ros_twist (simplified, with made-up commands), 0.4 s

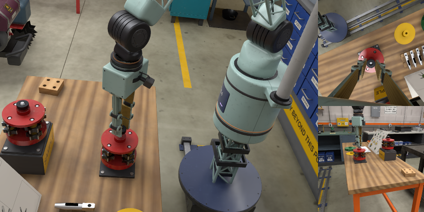R 608 450 173, 0 -1 -100, 52 86 0, 34. Camera 615 1255 924, -11 -77 -63, -99 4 13

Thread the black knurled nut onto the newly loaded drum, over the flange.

twist: {linear: {x: 0.001, y: -0.001, z: -0.032}, angular: {x: 0.00, y: 0.00, z: 0.00}}
gripper: {position: 0.000}
